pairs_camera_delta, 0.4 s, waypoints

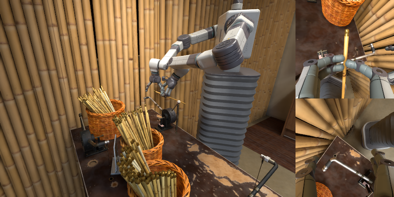R 61 -58 1324, 3 84 55, 95 15 -29, 126, tips 0 -75 145, 12 73 147, -12 74 147. L 97 -26 1143, -53 72 44, -20 -61 76, 1, tips 0 10 129, 12 -8 130, -12 -8 130. Camera 625, -1 -93 -36

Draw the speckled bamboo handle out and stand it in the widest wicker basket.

R: position x=+0 y=+0 z=+0 thumb thumb_x=+0 thumb_y=+0 thumb_z=+0 index index_x=+0 index_y=+0 index_z=+0 middle middle_x=+0 middle_y=+0 middle_z=+0 | L: position x=-84 y=-38 z=-37 rotation rx=-2.0 ry=+3.5 rz=+10.5 grip=-1 thumb thumb_x=+0 thumb_y=-17 thumb_z=-12 index index_x=+0 index_y=+15 index_z=-9 middle middle_x=+0 middle_y=+15 middle_z=-10
